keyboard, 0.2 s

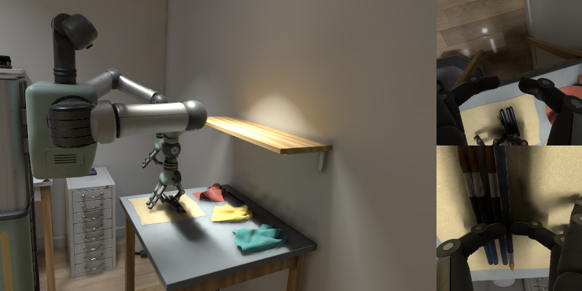R -170 539 1231, 0 100 -1, -89 0 -46, 3, tips 0 -13 129, 23 88 141, 0 8 131, -23 84 143. L -231 449 1478, 10 98 15, 98 -13 17, 22, tips 0 21 129, 23 -103 129, 0 -19 130, -23 -103 129. Base. Camera 560, 2 22 98, 100 -7 0

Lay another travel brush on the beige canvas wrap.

R> f4 x3
